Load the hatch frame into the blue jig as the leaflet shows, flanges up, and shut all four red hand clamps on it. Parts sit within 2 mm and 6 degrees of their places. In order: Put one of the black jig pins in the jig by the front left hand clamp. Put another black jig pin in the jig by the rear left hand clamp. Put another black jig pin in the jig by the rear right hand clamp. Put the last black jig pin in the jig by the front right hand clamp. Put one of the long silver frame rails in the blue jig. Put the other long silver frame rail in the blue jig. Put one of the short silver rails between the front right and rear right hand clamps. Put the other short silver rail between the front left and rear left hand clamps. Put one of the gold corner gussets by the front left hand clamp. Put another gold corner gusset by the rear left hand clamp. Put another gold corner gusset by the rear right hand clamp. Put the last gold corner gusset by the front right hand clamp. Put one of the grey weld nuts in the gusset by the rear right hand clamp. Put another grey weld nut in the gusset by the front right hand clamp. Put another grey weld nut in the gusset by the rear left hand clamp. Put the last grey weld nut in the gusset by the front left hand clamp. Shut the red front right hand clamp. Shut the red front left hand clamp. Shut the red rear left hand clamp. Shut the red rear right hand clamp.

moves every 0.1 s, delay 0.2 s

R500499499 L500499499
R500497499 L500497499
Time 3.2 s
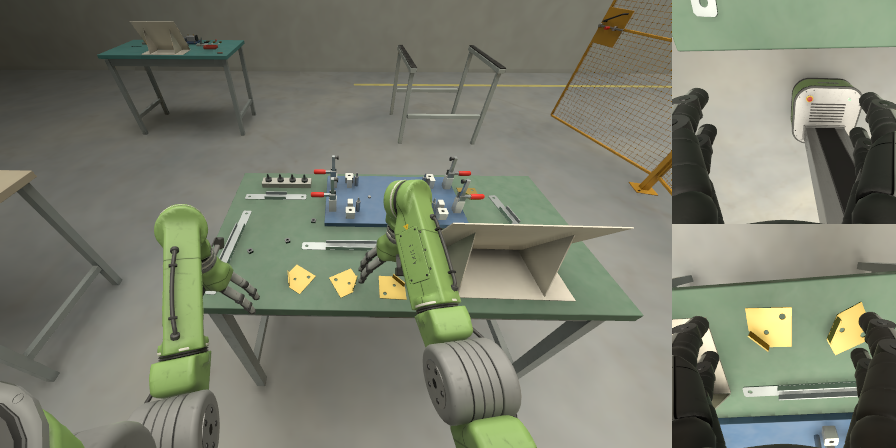C544 R536647355500600500400500507126t518426647i518574647m482574647r482426647e545601280 L433647336500600500600500493126t518574647i518426647m482426647r482574647e448610264

R500491499e500492501 L500491499e500492501
R501483499e500484501 L501483499e500484501
R501475499e500477501 L501474499e500478501
R501473498e500476501 L501473498e500477502
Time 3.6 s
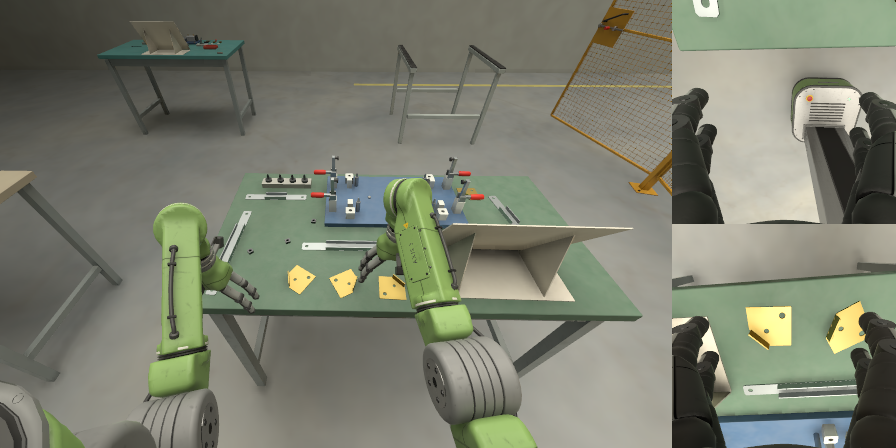C544 R536646355500600500400500507126t518426647i518574647m482574647r482426647e545601280 L433646336500600500600500493126t518574647i518426647m482426647r482574647e448610264

R500474498e500476501 L500474498e500477501
R500477499e500477501 L500477499e500477501
R500477499e500477501 L500477499e500477501
R501477499e500477501 L500477499e500477501
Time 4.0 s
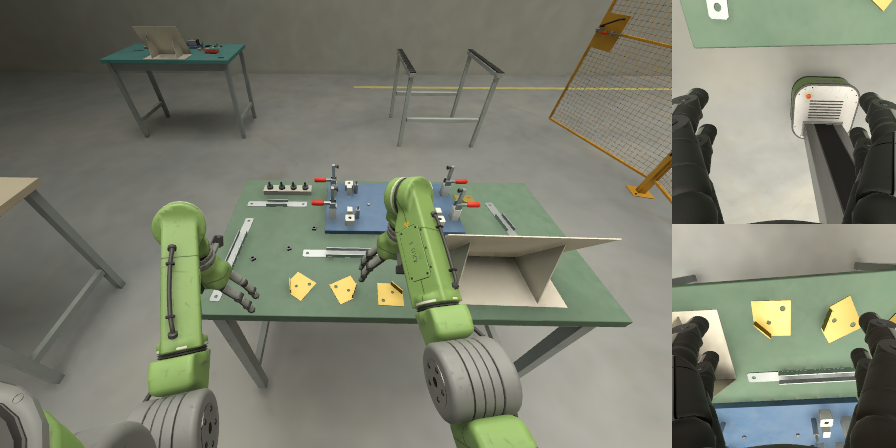C544 R536645355500600500400500507126t518426647i518574647m482574647r482426647e545601280 L433645336500600500600500493126t518574647i518426647m482426647r482574647e448610265

R501478499e500478501 L501478499e500477500
R501482499e500480500 L501482499e500480500
R500490499e500488500 L501490499e500489500
hold
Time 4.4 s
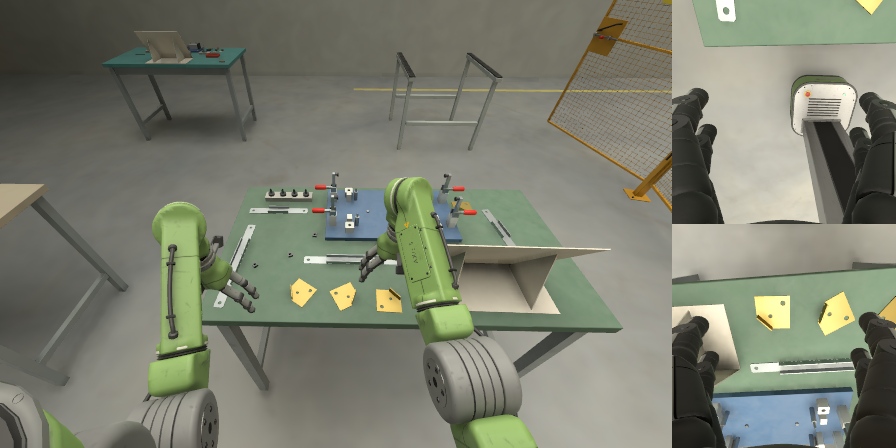C544 R536645354500600500400500507126t518426647i518574647m482574647r482426647e545600280 L433645336500600500600500494126t518574647i518426647m482426647r482574647e448609265

L500499499
hold
hold
R508497494500501500500t500501500i500499500m500499500r500501500 Lt500499500i500501500m500501500r500499500
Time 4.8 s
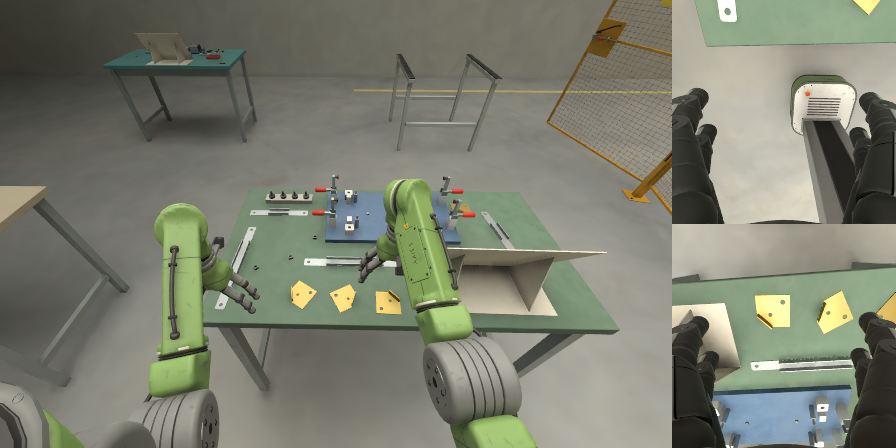C544 R536646355500600500400500507126t518426647i518574647m482574647r482426647e545600280 L433646336500600500600500493126t518574647i518426647m482426647r482574647e448609265

R516494488500502500500t500507500i500494500m500494500r500506500 Lt500493500i500507500m500507500r500493500
R527491482500506500500t500512500i500488500m500488500r500512500e510507487 Lt500488500i500512500m500512500r500488500e500499501
R535488478500511500500t500511500i500489500m500489500r500511500e512510486 Lt500489500i500511500m500511500r500489500
R535489479500512500500t500508499i500490499m500490499r500510499e512507487 Lt500491500i500511500m500511500r500489500
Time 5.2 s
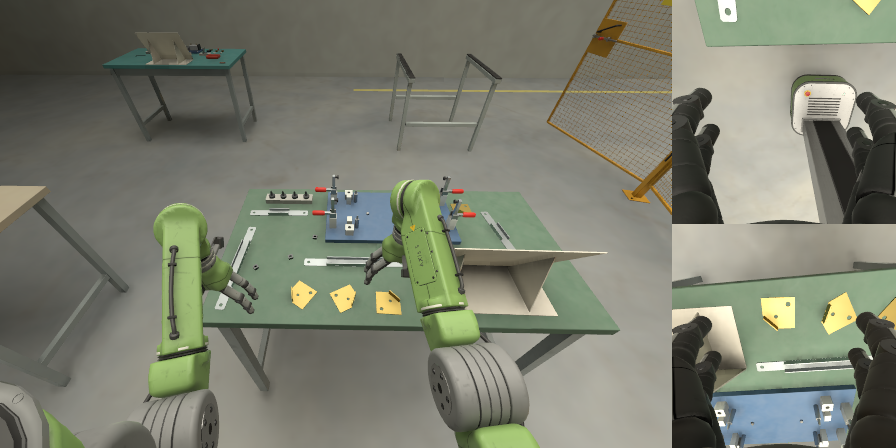C544 R540645352500600500400500509122t518431647i518569647m482569647r482431647e547600277 L433646336500600500600500493122t518569647i518431647m482431647r482569647e448609264

R530491482499509500500t500506500i500489500m500489500r500511500e510502489 Lt500494500i500511500m500511500r500489500
R522494487499505500500t500505500i500489500m500489500r500511500e507500493 Lt500496500i500511500m500511500r500489500
R514495491t500506500i500488500m500488500r500512500e504499495 Lt500495500i500511500m500511500r500489500
R507497495t500507500i500489500m500489500r500511500e502499499 Lt500493500i500511500m500511500r500489500
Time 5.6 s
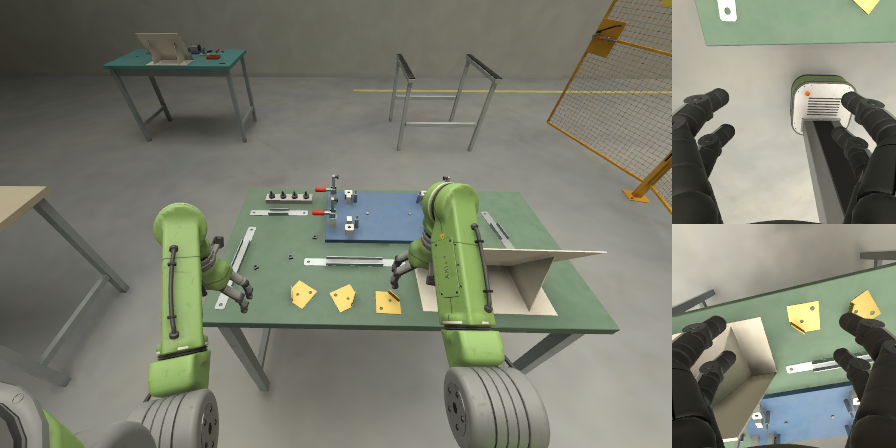C544 R552641345500600501402500522099t518442647i518556647m482556647r482444647e551603272 L433646336500600500600500493098t518558647i518444647m482444647r482556647e448609265

Rt500508500i500489500m500489500r500511500 Lt500492500i500511500m500511500r500489500
Rt500508500i500488500m500488500r500512500 Lt500491500i500511500m500511500r500489500
Rt500509500i500488500m500488500r500512500 Lt500491500i500512500m500512500r500488500
Rt500509500i500488500m500488500r500512500 Lt500491500i500505500m500505500r500495500
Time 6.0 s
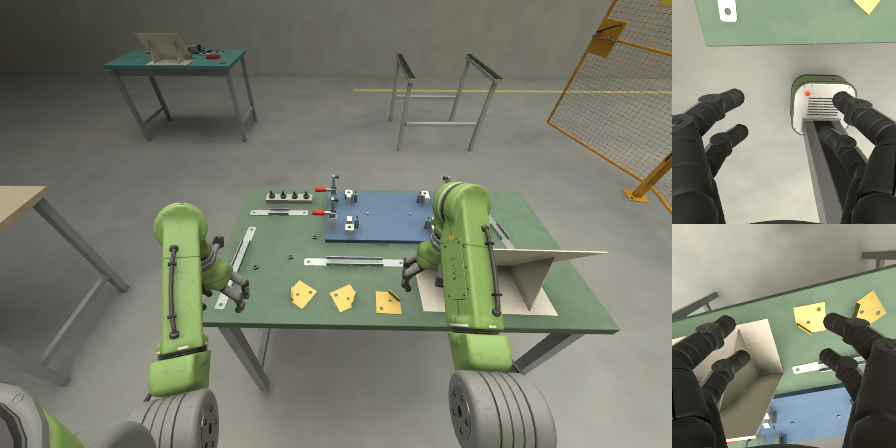C544 R556640343500600500403500523074t518452647i518541647m482541647r482459647e552603270 L433646336500600500600500493074t518549647i518459647m482459647r482541647e448609265

Rt500509500i500488500m500488500r500512500 Lt500492500i500505500m500505500r500495500
R501499498t500512500i500487500m500487500r500513500 L500499498t500490500
R501499497t500512500i500494500m500494500r500506500 Lt500493498i500513497m500513497r500487497
Rt500512500i500495500m500495500r500505500 L501499498t500498500i500501500m500501500r500499500
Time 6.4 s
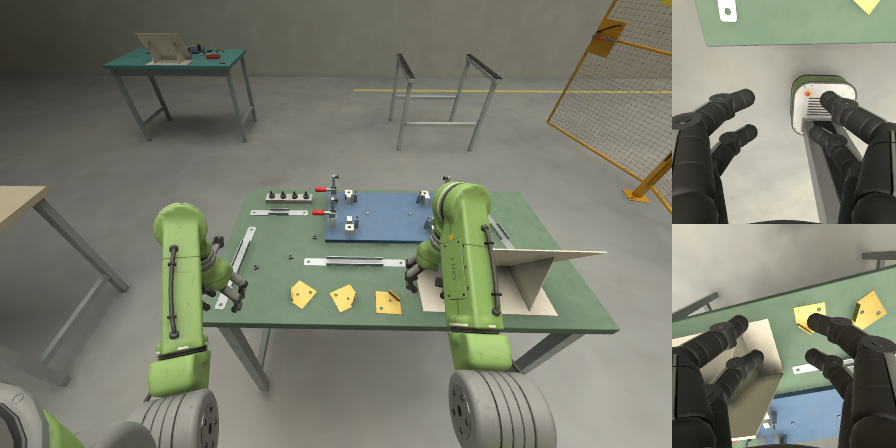C544 R555640343500600500403500523047t518463647i518526647m482526647r482474647e552603270 L433646336500600500600500493054t518538647i518467647m482467647r482533647e448609265

Rt500506499i500498499m500498499r500502499 L501499498t500497499i500503499m500503499r500497499
Rt500507498i500486496m500486496r500514496 Lt500499501i500495501m500495501r500505501
Rt500502500i500499500m500499500r500501500
Rt500503501
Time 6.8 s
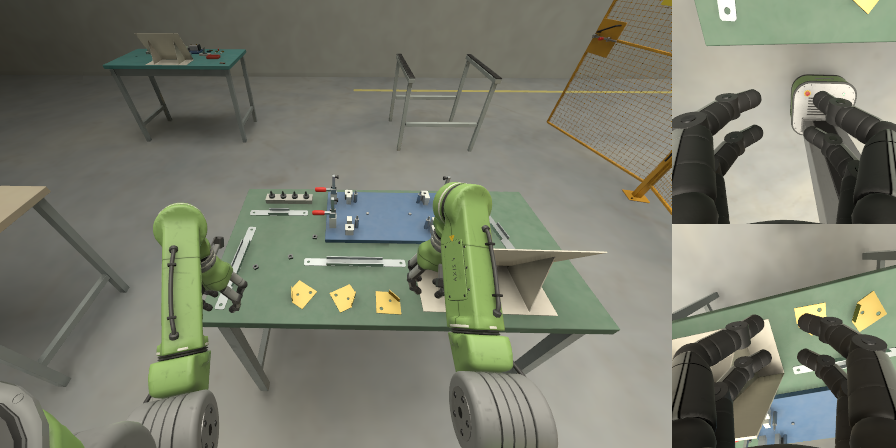C544 R556640342500600500403500523028t518476646i518520646m482520646r482480646e552603270 L433646336500600500600500493043t518532646i518472646m482472646r482528646e448609264

Rt500501501i500504501m500504501r500496501
Rt500509497i500488495m500488495r500512495 B500503498
Rt500502500i500501500m500501500r500499500 B501506496
B501510494
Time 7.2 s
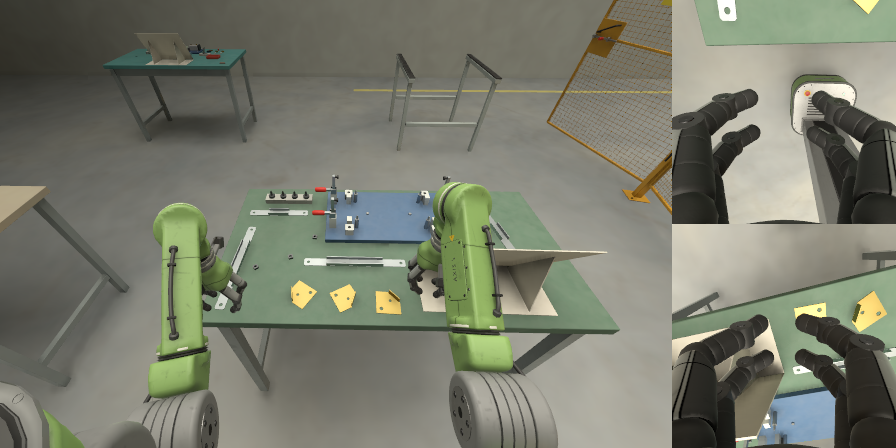C544 R556640342500600500403500523023t518479647i518518646m482518646r482482646e552603270 L433646336500600500600500493046t518531647i518469647m482469647r482531647e448609264

B501513493
B501517491
R498499499 B502520489
B503524486
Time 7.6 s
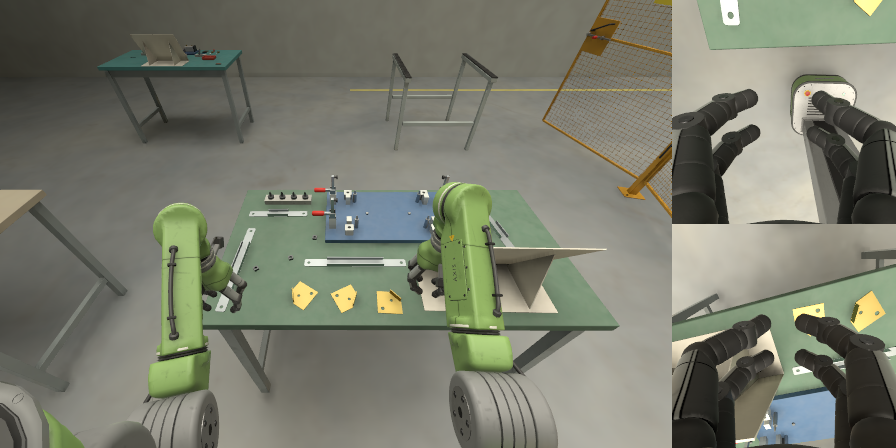C544 R555640342500600500403500523020t518482646i518518646m482518646r482482646e551603270 L432646336500600500600500493046t518531647i518469647m482469647r482531647e447609264

B503527484
B503530483
B503533482
B504536479
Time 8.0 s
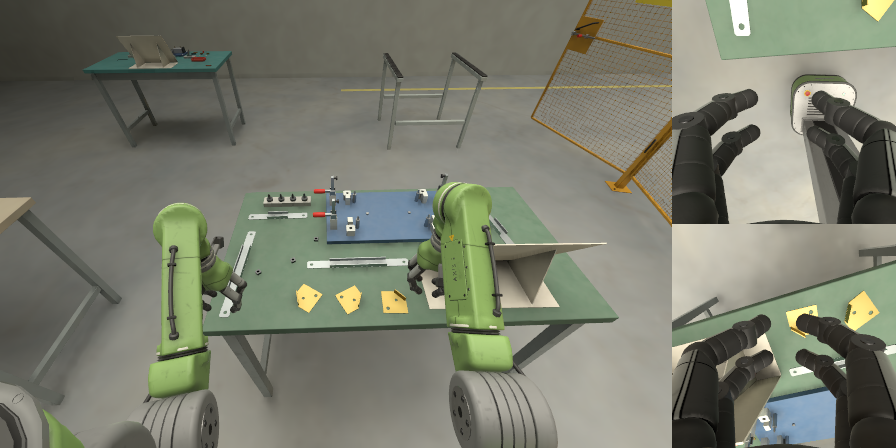C544 R556640343500600500403500523021t518481647i518519646m482519646r482481646e552603270 L433646336500600500600500493046t518531647i518469647m482469647r482531647e447609265

B504539477
B505542476
B505545475
B505547473
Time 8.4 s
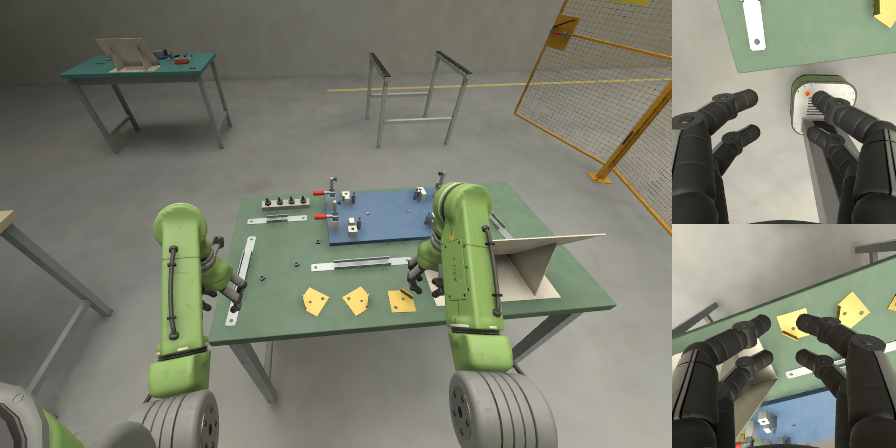C544 R556640343500600500403500523021t518481647i518519646m482519646r482481646e553603270 L433646336500600500600500493046t518531647i518469647m482469647r482531647e449609264

B505549471
B506552470
B507555469
B507557468
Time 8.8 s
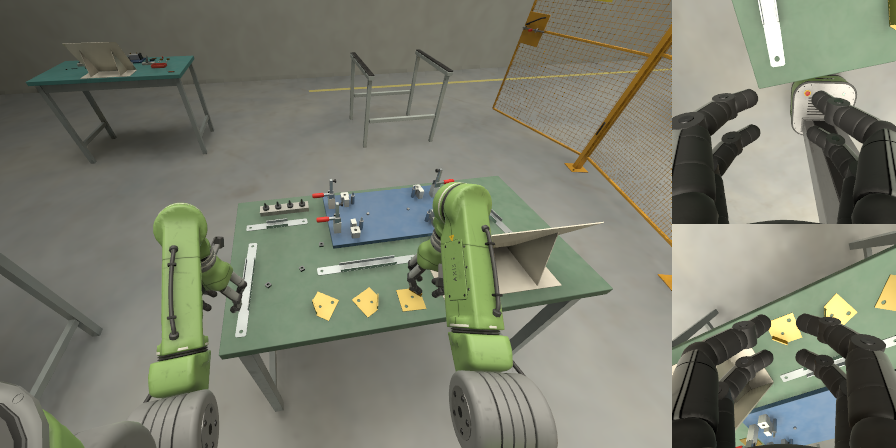C544 R556640343500600500403500523021t518481647i518519646m482519646r482481646e552603270 L433646336500600500600500493046t518531647i518469647m482469647r482531647e448609265

B507559466
B507561465
B508563464
B508564463
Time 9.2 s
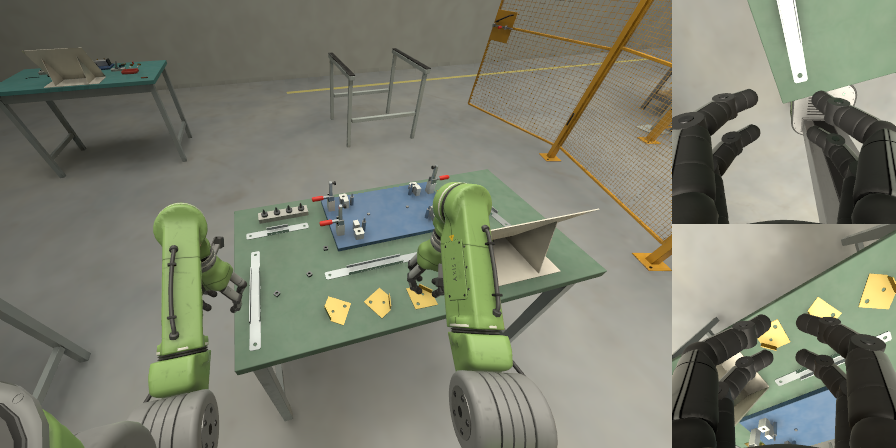C544 R556640343500600500403500523021t518481647i518519646m482519646r482481646e554603270 L433646336500600500600500493046t518531647i518469647m482469647r482531647e450609264

B508565462
B508567461
B508568461
B508569461
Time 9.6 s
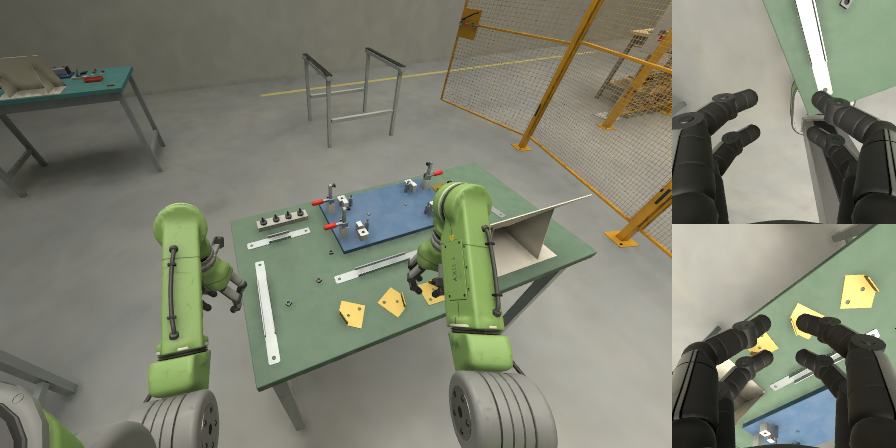C544 R556640343500600500403500523021t518481647i518519646m482519646r482481646e555603270 L433646336500600500600500493046t518531647i518469647m482469647r482531647e451609264

B509570460
B509571459
B509571459
B509571459
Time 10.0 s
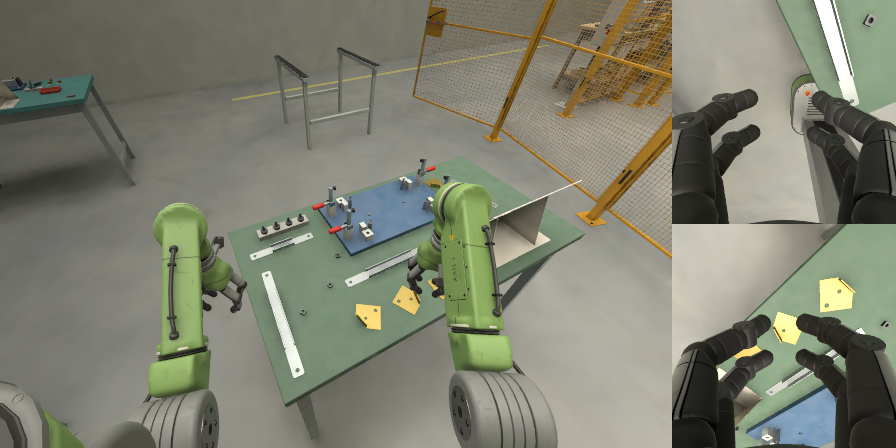C544 R556640343500600500403500523021t518481647i518519646m482519646r482481646e552603270 L433646336500600500600500493046t518531647i518469647m482469647r482531647e448609265

B509572459
B509572459
B509572459
B509571459
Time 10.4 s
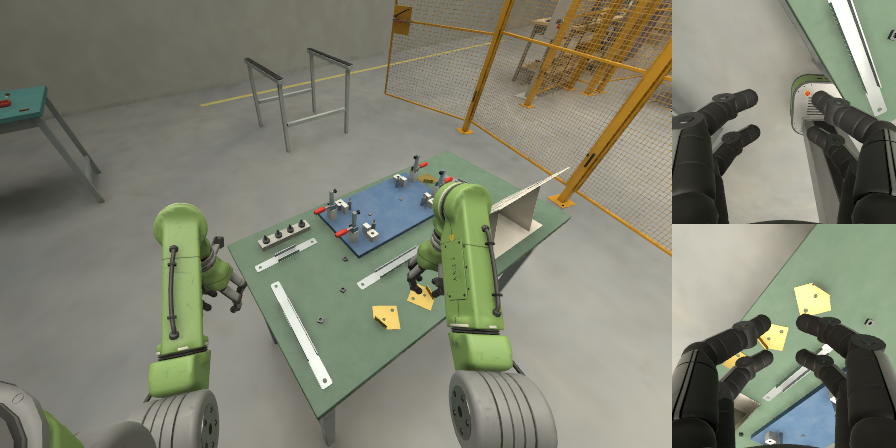C544 R556640343500600500403500523021t518481647i518519646m482519646r482481646e552603270 L433646336500600500600500493046t518531647i518469647m482469647r482531647e448609265

B509571459
B509570459
B509570460
B508568461
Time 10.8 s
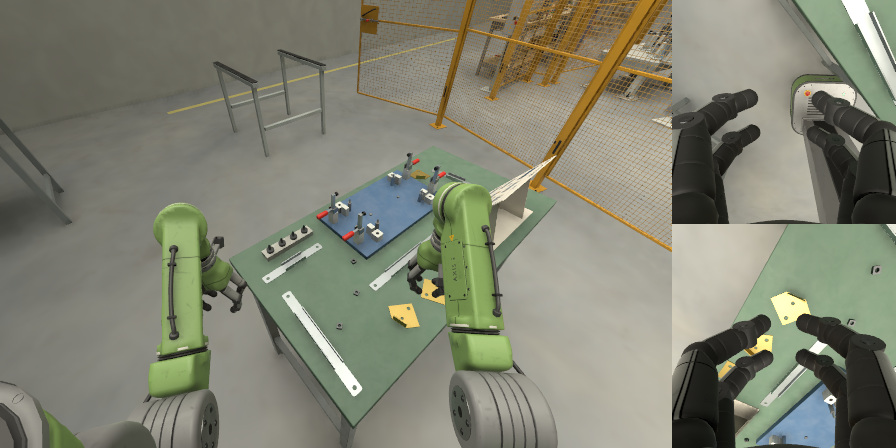C544 R556640343500600500403500523021t518481647i518519646m482519646r482481646e555603271 L433646336500600500600500493046t518531647i518469647m482469647r482531647e451609264

B508568461
B508566462
B508565463
B508563464
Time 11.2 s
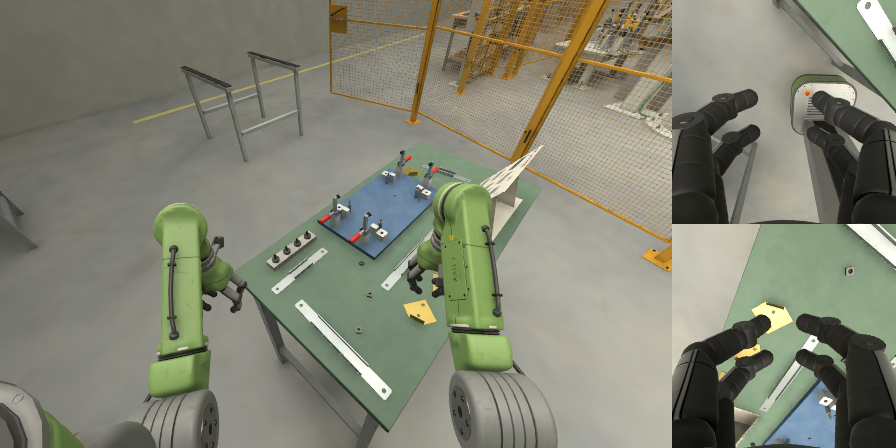C544 R556640343500600500403500523021t518481647i518519646m482519646r482481646e555603270 L433646336500600500600500493046t518531647i518469647m482469647r482531647e451609263

B508562464
B507559465
B506557467
B506555469
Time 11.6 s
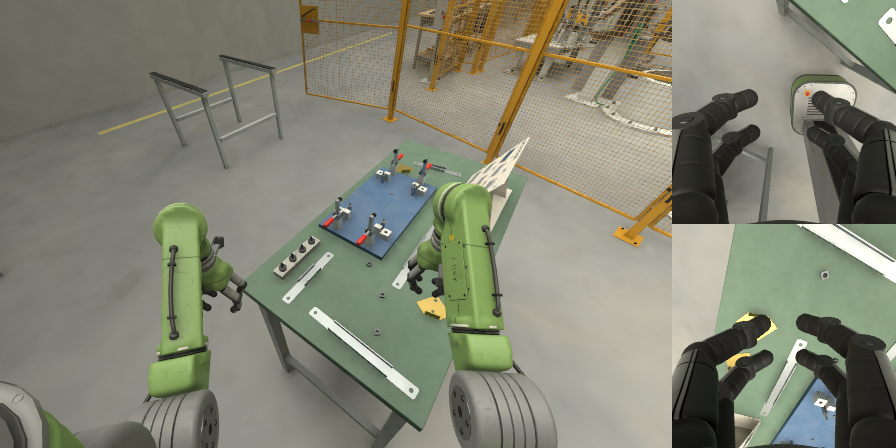C544 R556640343500600500403500523021t518481647i518519646m482519646r482481646e552603270 L433646336500600500600500493046t518531647i518469647m482469647r482531647e448609265

B506553470
B506551471
B506548472
B505546474
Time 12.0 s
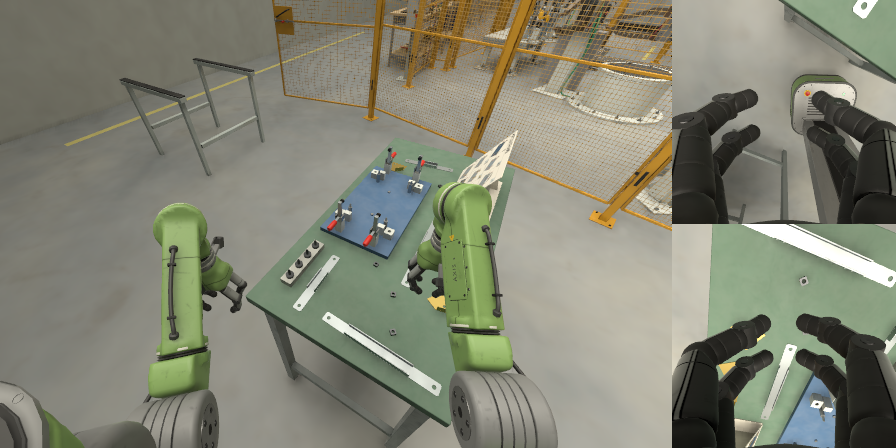C544 R556640343500600500403500523021t518481647i518519646m482519646r482481646e555603270 L433646336500600500600500493046t518531647i518469647m482469647r482531647e450609264

B505543475
B504540477
B504537479
B504534481
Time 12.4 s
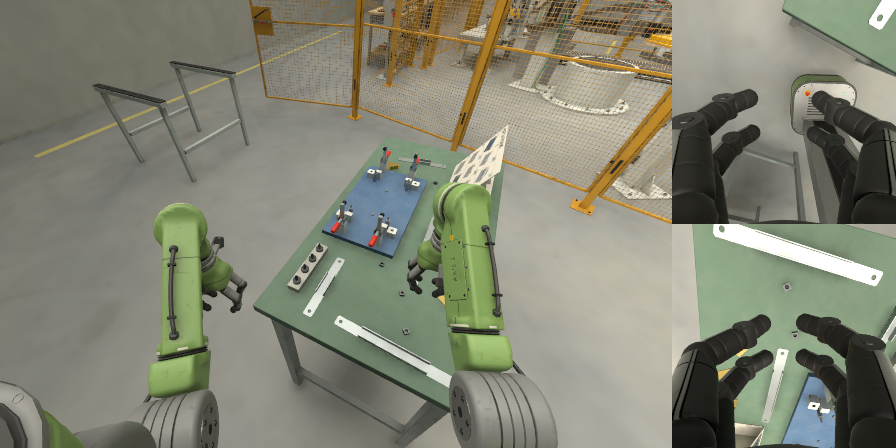C544 R556640343500600500403500523021t518481647i518519646m482519646r482481646e554603270 L433646336500600500600500493046t518531647i518469647m482469647r482531647e450609264

B504531482
B503527484
B502524486
B502521488
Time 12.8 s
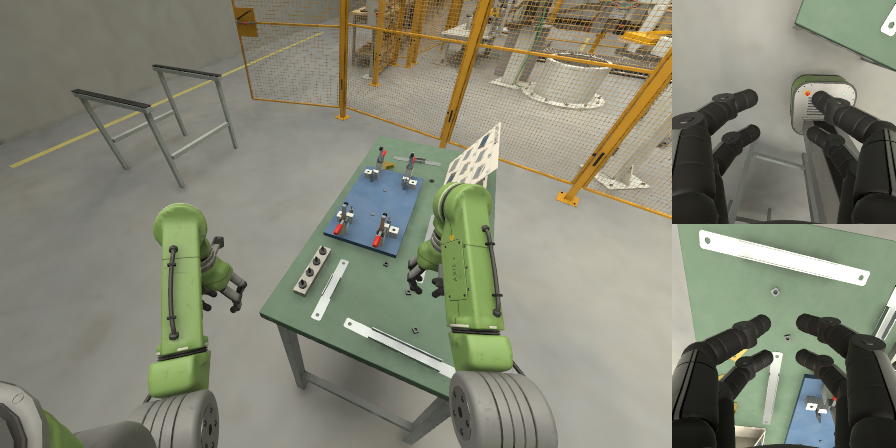C544 R556640343500600500403500523021t518481647i518519646m482519646r482481646e553603270 L433646336500600500600500493046t518531647i518469647m482469647r482531647e448609265

B502518489
B501515491
B501511494
B500508496
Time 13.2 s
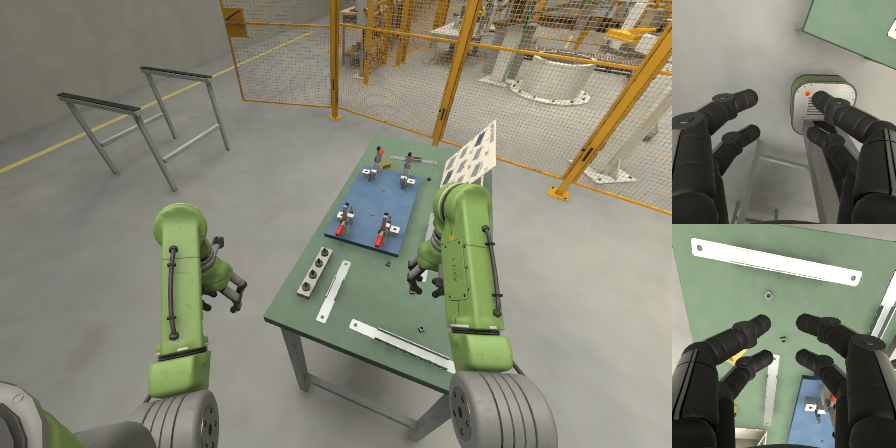C544 R556640342500600500403500523021t518481647i518519646m482519646r482481646e553603270 L433646336500600500600500493046t518531647i518469647m482469647r482531647e449609264

hold
B500502498
B501503497
B501507494
